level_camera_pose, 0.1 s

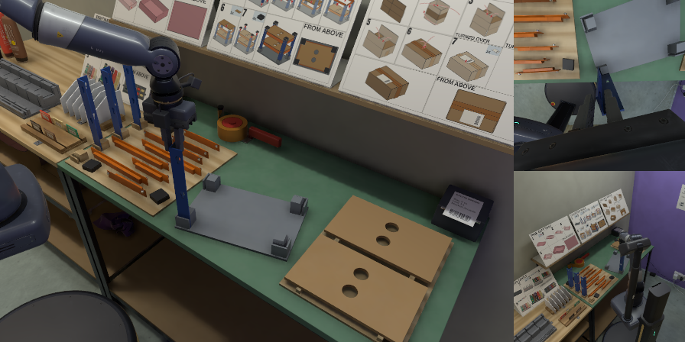R -189 562 810, 0 100 0, 94 0 -35, 20. Base. Camera 817, 1 62 79, 100 -2 0
R453641453500600500594500465020 B500500500

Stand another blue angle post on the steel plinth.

R453630453
